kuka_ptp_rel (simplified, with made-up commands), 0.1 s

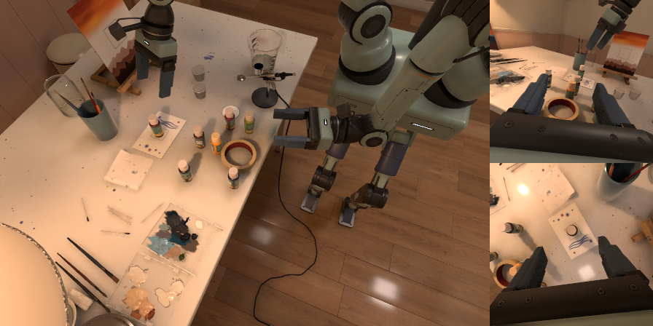R joints 54 13 3 86 9 42 141, 292 -604 182, 35 -14 -93, -36 -93 0, 80. L joints -55 60 -21 120 151 81 2, 274 -275 147, 34 -94 0, -94 -34 0, 71. Torso joints 273. Camera 708 -182 713, -47 -20 -86, -39 92 0

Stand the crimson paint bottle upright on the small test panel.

END
